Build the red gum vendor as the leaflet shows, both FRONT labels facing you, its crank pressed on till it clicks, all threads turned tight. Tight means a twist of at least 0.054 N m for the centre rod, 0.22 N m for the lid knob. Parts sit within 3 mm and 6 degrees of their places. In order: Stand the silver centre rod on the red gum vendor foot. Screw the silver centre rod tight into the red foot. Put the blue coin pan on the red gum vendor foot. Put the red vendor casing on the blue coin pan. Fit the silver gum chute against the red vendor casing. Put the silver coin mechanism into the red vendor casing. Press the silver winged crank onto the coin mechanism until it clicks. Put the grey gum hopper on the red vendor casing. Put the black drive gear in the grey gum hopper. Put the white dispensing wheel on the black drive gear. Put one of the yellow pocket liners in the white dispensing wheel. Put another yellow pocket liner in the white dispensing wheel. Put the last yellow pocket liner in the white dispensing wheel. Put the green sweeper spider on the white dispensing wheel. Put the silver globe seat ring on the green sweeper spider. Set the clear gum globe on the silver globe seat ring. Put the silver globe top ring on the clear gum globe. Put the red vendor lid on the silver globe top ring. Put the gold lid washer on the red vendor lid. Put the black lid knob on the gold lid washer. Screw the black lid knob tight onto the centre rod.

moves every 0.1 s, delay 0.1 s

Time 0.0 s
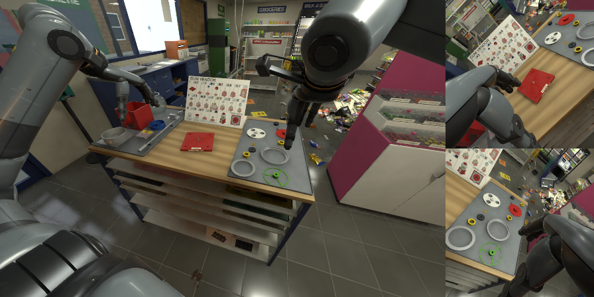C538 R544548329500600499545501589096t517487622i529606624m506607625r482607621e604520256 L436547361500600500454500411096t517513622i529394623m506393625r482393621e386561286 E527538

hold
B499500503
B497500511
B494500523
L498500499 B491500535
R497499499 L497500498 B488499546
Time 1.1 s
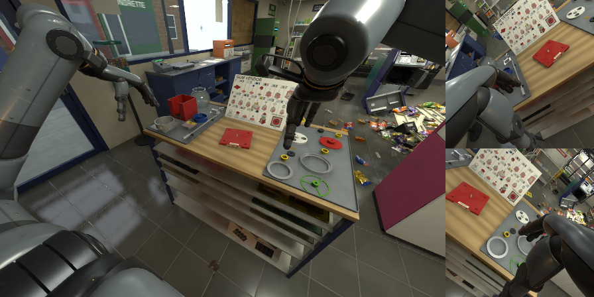C538 R544548329500600499546501589096t517487622i529606624m506607625r482607621e605519254 L436547360500600500454500411096t517513622i529394623m506393625r482393621e389561290 E527538

B479498578
B479498578
B479498574
L502499499 B480498572
B481499568
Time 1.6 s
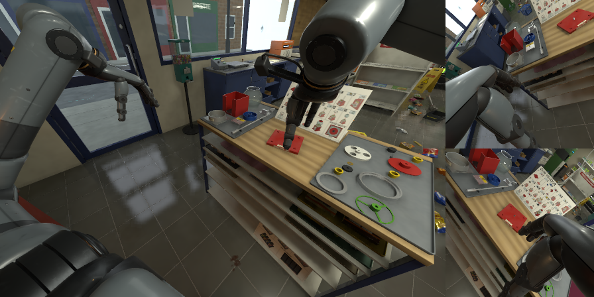C538 R544548329500600499546501589096t517487622i529606623m506607625r482607621e605519254 L436547361500600500454500411096t517513622i529394623m506393625r482393621e389561290 E527538

B483499562
B485499555
B487499546
L502500501 B490499536
B493499526
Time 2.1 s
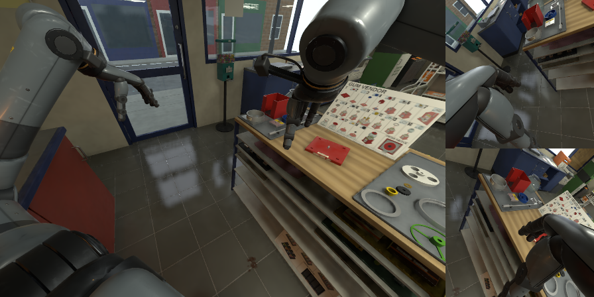C538 R544548329500600499546501589096t517487622i529606624m506607625r482607621e605519256 L436547361500600500454500411096t517513622i529394623m506393625r482393621e388561288 E527538

R503501500 L503500501 B496499515
R503501500 L503500501 B500500506
B507500503
B517500507
B527500512
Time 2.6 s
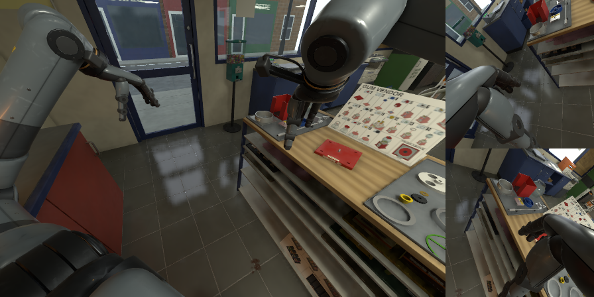C538 R544548329500600499545500589096t517487622i529606624m506607625r482607621e604520256 L436547361500600501454501411096t517513622i529394623m506393625r482393621e386561287 E527538

B537500518
B546501523
R500501503 B553501526
B559501526
B563502527
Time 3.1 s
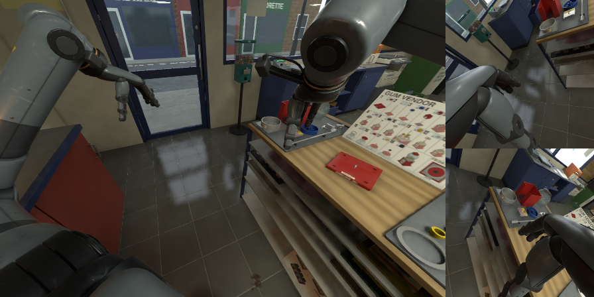C538 R544548329500600499545501589096t517487622i529606624m506607625r482607621e603520253 L436547361500600500454500411096t517513622i529394623m506393625r482393621e386561285 E527538

B565502529
L499500500 B567502528
B566502526
B562502526
B559502524
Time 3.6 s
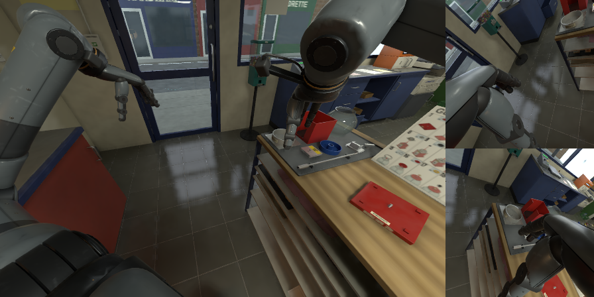C538 R544548329500600499545501589096t517487622i529606624m506607625r482607621e602519252 L436547361500600500454500411096t517513622i529394623m506393625r482393621e385561284 E527538

B553502521
B545501517
R499499497 L500499498 B537501512
B527501510
B517501507
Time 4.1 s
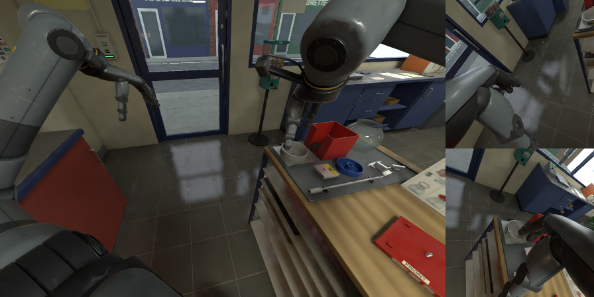C538 R544548329500600499545501589096t517487622i529606623m506607625r482607621e603519254 L436547361500600500454500411096t517513622i529394623m506393625r482393621e386561285 E527538

B507500501
B503500493
B504500484
B508500473
R504501502 B511500463
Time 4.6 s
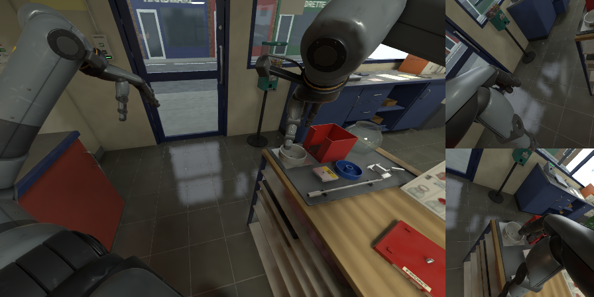C538 R544548329501600499545500589096t517487622i529606623m506607625r482607621e604520258 L436547361500600501454501411096t517513622i529394623m506393625r482393621e386561286 E527538

L503501503 B514500454
L503500501 B517500446
B520499439
R501500499 B522499432
L502500501 B523499427
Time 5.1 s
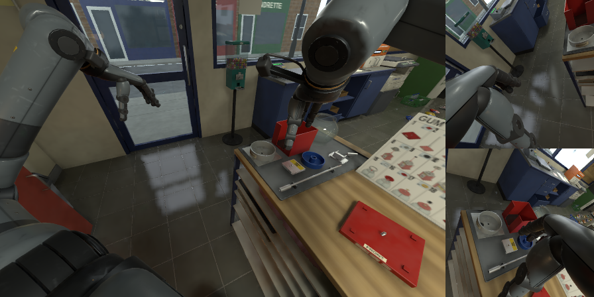C538 R544548329500600499545501589096t517487622i529606623m506607625r482607621e603520258 L437547361500600500454500411096t517513622i529394623m506393625r482393621e385561283 E527538

B524498423
B525498419
B526498420
B525498422
B525498422
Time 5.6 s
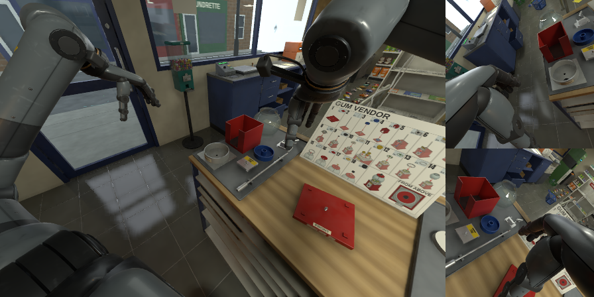C538 R544548328500600499545501589096t517487622i529606623m506607625r482607621e602520258 L437547361500600500454500411096t517513622i529394623m506393625r482393621e384560282 E527538

R500499499 B524498425
B522498433
B520499439
B518499446
B515499454
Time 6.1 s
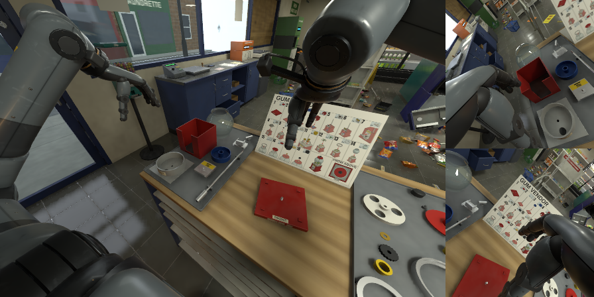C538 R544548328500600499545501589096t517487622i529606623m506607625r482607621e603520257 L437547361500600500454500411096t517513622i529394623m506393625r482393621e384560283 E527538

B512499464
R498500499 L498499498 B509499474
B505499484
R497499499 L497500498
hold
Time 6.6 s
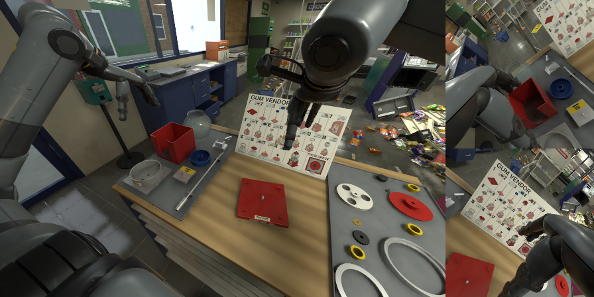C538 R544548329500600499545501589096t517487622i529606623m506607625r482607621e603520256 L436547361500600500454500411096t517513622i529394623m506393625r482393621e386560286 E527538

hold
hold
hold
hold
hold
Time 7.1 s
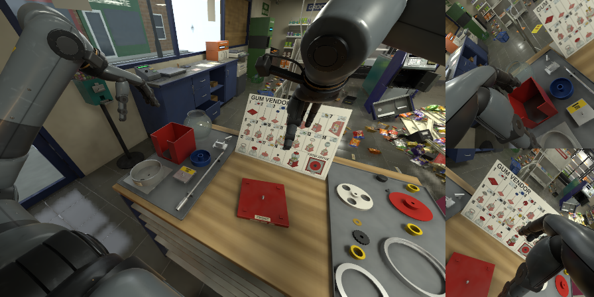C538 R544548329500600499546501589096t517487622i529606623m506607625r482607621e604520256 L436547361500600500454500411096t517513622i529394623m506393625r482393621e386561286 E527538

hold
B500500500 E491502
E467509
E437518
E414525
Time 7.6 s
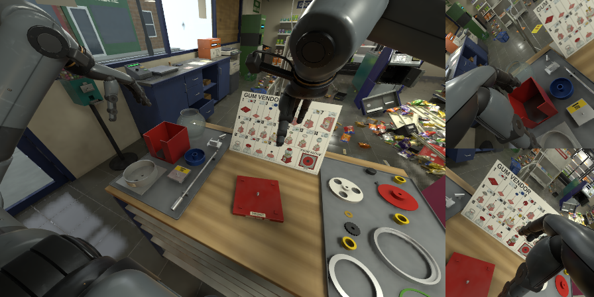C539 R536547332500600499539501592096t517487622i529606623m506607625r482607621e601519264 L426547356500600500461500408096t517513622i529394623m506393625r482393621e382560278 E522540

E410526
E428520
hold
hold
hold
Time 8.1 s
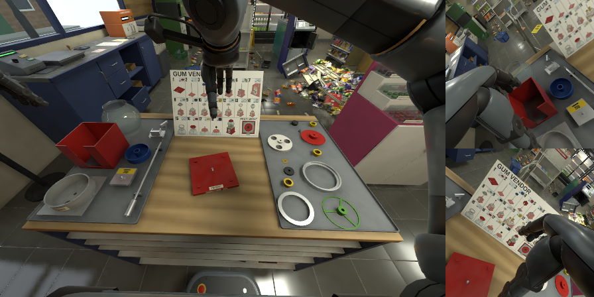C545 R495545339501600499502501600096t517487622i529606623m506607625r482607621e581517300 L385544320500600500498500400096t517513622i529394623m506393625r482393621e373558232 E501546

hold
hold
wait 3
R499501499499500502500
R497502498498500504500
R495503496496501507500
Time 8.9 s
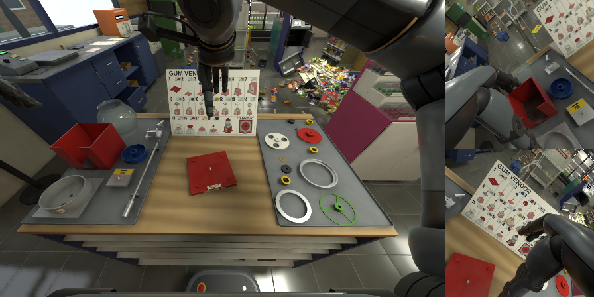C546 R494545339499600499500501600096t517487622i529606623m506607625r482607621e580517301 L384544319500600500499500400096t517513622i529394623m506393625r482393621e373558230 E500546

R492504494494502511500
R490504493492502515500e509510500
R489504491490503518500
R487502489488505521500
R486499488486506523500e513518500
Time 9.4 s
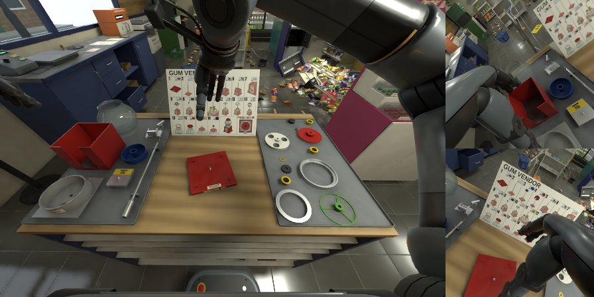C546 R488547335476596487502514599096t517487622i529606623m506607625r482607621e584522302 L384544319500600500499500400096t517513622i529394623m506393625r482393621e373558230 E500546

R486495487482508526500e516519498
R487490487479510529500e517522497
R490484488476512531500e518526496
R493478490472513533500e521527493
R498472494469515535500e520529491
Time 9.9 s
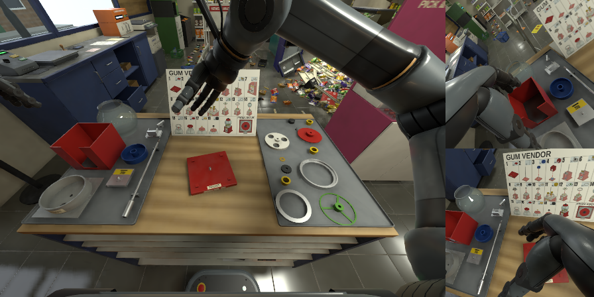C546 R479542327430563467503549587096t517487622i529606623m506607625r482607621e592534301 L384544319500600500499500400096t517513622i529394623m506393625r482393621e373558230 E500546

R504467500465517535500e522529488
R512463506461518536500e523529485
R520461514458518537500e522528483
R530462522454518538500e521529480
R541465530450518539500e523529475
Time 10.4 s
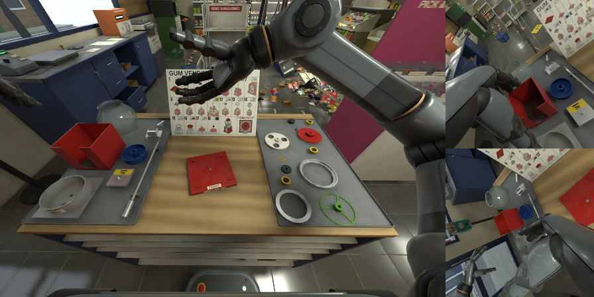C546 R482521329404482481476589539096t517487622i529606623m506607625r482607621e604549294 L384544319500600500499500400096t517513622i529394623m506393625r482393621e373558230 E500546

R551471537448518540500
R560481542447518540500
R567492545445517542500
R573505546445516544500
R579519546446517545500
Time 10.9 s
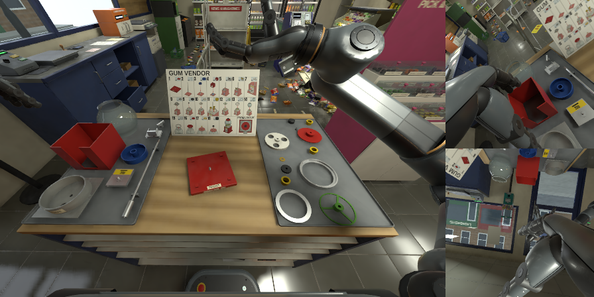C546 R512506353446440559417552478096t517487622i529606623m506607625r482607621e616562278 L384544319500600500499500400096t517513622i529394623m506393625r482393621e373558230 E500546

R586531545447519546500
R589540540452522543500
R589546533459524536500e512497467
R584547525467524526500e509497472
R580547519472523517500e507491478
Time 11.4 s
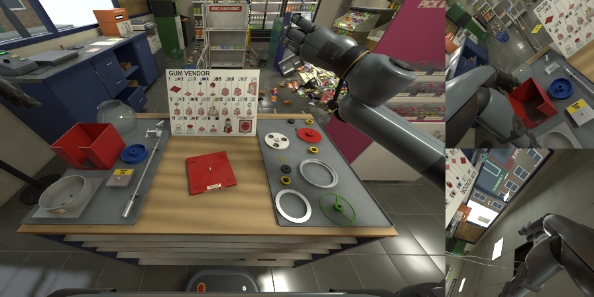C546 R561525377507503600408461507096t517487622i529606623m506607625r482607621e625564258 L384544319500600500499500400096t517513622i529394623m506393625r482393621e372558230 E500546

R576543512475522510500e506486482
R570540505476519504500e505485484
R563537498477515501500e504483487
R555533493479511499500e503483491
R548530489479508499500e502485493
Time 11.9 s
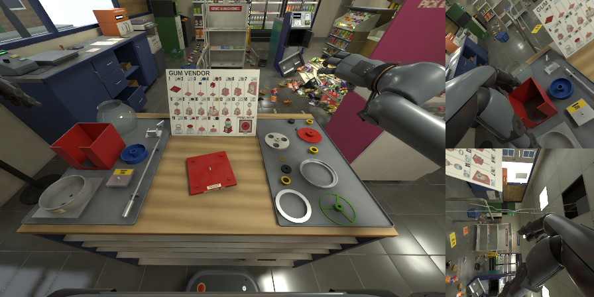C546 R602550381536551578428461558096t517487622i529606623m506607625r482607621e628557248 L384544319500600500499500400096t517513622i529394623m506393625r482393621e372558230 E500546

R539527486479505500500e501486494
R530524484481502501500e500488497 Le500500499
R522520484482499503500e500490499 Le500500499
R514516483483496506500
R505513483484493508500
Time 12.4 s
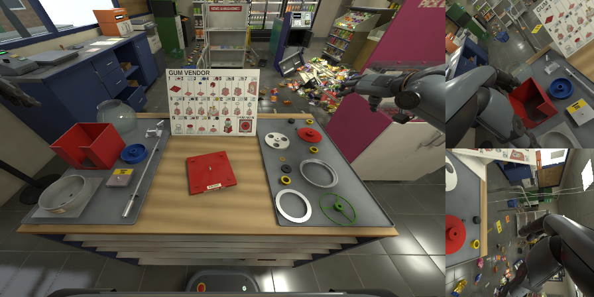C546 R622565373540575552433485573096t517487622i529606623m506607625r482607621e628550245 L384544319500600500499500400096t517513622i529394623m506393625r482393621e372558230 E500546

R497509483486491509500
R490505484487489511500e499498506 Le500500500
R483502484488487513500e499499508 Le500500501
R478497484490486515500e499503510
R474494485491485516500e498506511 Le500499500
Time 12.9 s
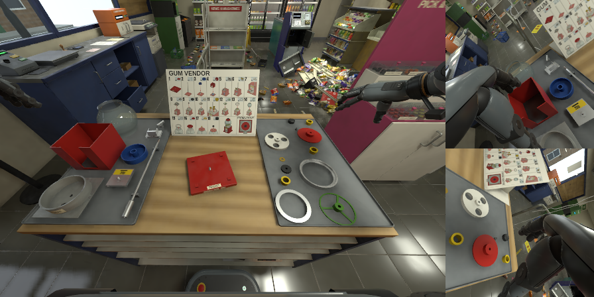C546 R619571363516592536422489561096t517487622i529606623m506607625r482607621e628550248 L384544319500600500499500400096t517513622i529394623m506393625r482393621e373558230 E500546

R471491485492484515500e498507513
R470488485493483515500e498507514
R471486485494484514500e497506514
R474487486495485513500e497506513
R478487488495486511500
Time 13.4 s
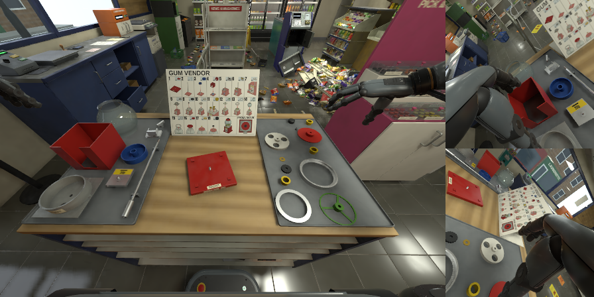C546 R602565354480595522411473538096t517487622i529606623m506607625r482607621e627552254 L384544319500600500499500400096t517513622i529394623m506393625r482393621e373558230 E500546

R482488490496488509500
R485490491497490507500
R489492493498492505500
R492494495499495503500
R496497497499497502500
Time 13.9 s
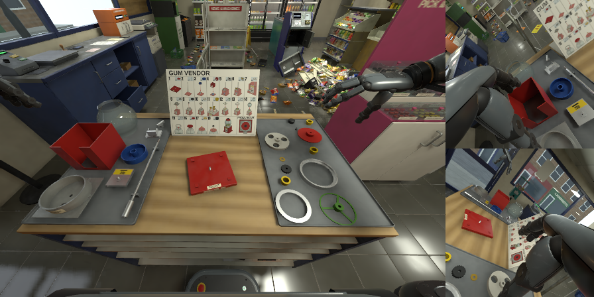C546 R592559348462592511410461520096t517487622i529606623m506607625r482607621e625555260 L384544319500600500499500400096t517513622i529394623m506393625r482393621e373558230 E500546

Re500498500
hold
hold
hold
L501502500500502500500
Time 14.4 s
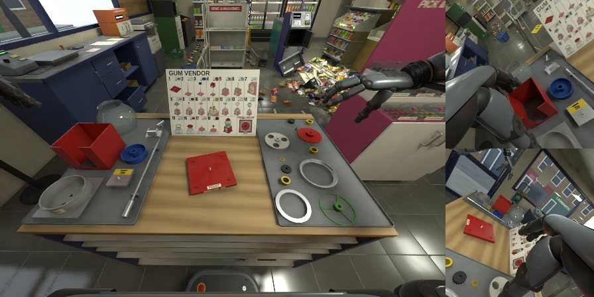C546 R591558347460591509410459518096t517487622i529606623m506607625r482607621e625555261 L384544319500600500499500400096t517513622i529394623m506393625r482393621e373558230 E500546

L504505500500504500500t500498501i500502501m500503500r500503500
L507509501500507500500t500492502i499508501m500508500r501508500
L510513501500510500500t500489501i499511501m500512500r501512500
L513517501500514500500t500489501i499512500m500512500r501512500
L515520501500516500500t500488500i499511500m500512500r501512500
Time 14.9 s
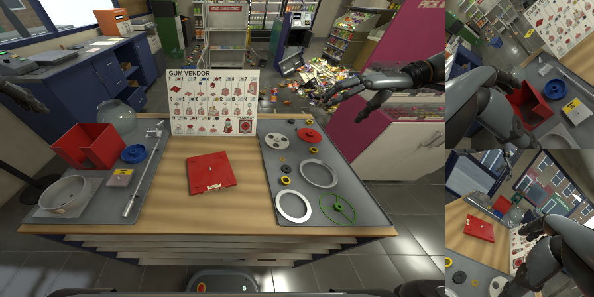C546 R591558347460591509410459518096t517487622i529606623m506607625r482607621e625555261 L386548319500600500488500401088t517506624i528402625m506400625r483401621e373561230 E500546

L516522501500517499500t500488500i499512500m500512500r501512500
L516521501500517500500t500488500i499512500m500512500r501512500
L516522501500517500500t500489500i499512500m500512500r501512500
L516522502500517499500t500489500i499512500m500512500r501512500
L516522502500517500500t500490500i499512500m500512500r501512500
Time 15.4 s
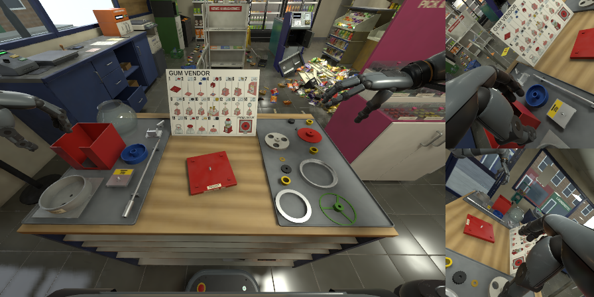C546 R591558347460591509410459518096t517487622i529606623m506607625r482607621e625555261 L395560320500600500458500409052t517488624i527420625m506419625r484420621e374567230 E500546

L516522501500517500500t500491500i499507500m500511500r501510500
L517523501500518499500t500491500i499505500m500505500r500505500
L517523501500517500500t500499500r500503500e501503501
L516522501500517500500t501488497i499510498m500504499
L516522501500517500500t500497500i500502500m500502500
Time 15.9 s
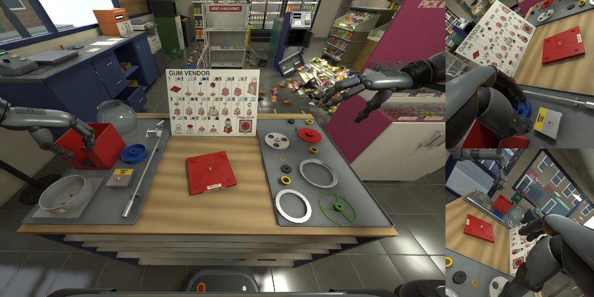C546 R591558347460591509410459518096t517487622i529606623m506607625r482607621e625555261 L404573321500600500430500429027t517475624i525432625m506432625r486432621e375571230 E500546

L517522502500518500500t500492498i500504499m500503499
L517522502500518499500t499503501i500496501m500499500
L516523502500517499500
L516522501500517500500t500503501
L516521501500517500500i500499500
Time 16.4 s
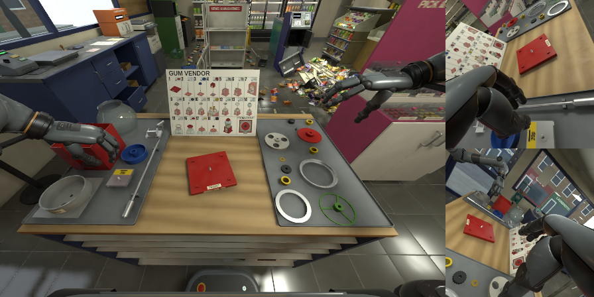C546 R591558347460591509410459518096t517487622i529606623m506607625r482607621e625555261 L414585322500600500410500456021t517471623i525435625m506434624r486433621e375573234 E500546

L516521501500516500500
L516521501500517500500
L515521501500517500500
L513518502500514500500e501501512
L511515501501511500500e501501509
